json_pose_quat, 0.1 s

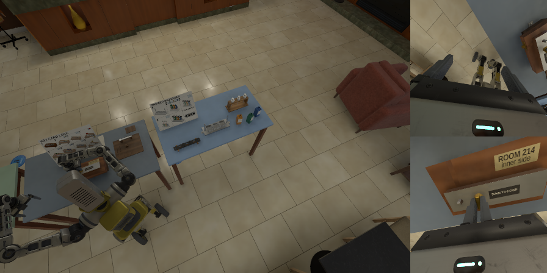R 517 -18 140, 0 1 -100, -49 -87 0, 9. L 400 300 335, 0 0 -100, 20 -98 0, 110. Base. Camera -641 -262 1642, 30 -38 -87, -79 -61 -1
{"right": {"position": [0.517, -0.018, 0.140], "rotation": [0.002, -0.967, 0.254, 0.002], "gripper": 0.009}, "left": {"position": [0.400, 0.300, 0.335], "rotation": [0.002, -0.995, -0.101, -0.002], "gripper": 0.110}, "base": [0.000, 0.000, 0.000]}

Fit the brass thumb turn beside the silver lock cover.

{"right": {"position": [0.517, -0.018, 0.132], "rotation": [0.003, -0.967, 0.254, 0.001], "gripper": 0.000}}
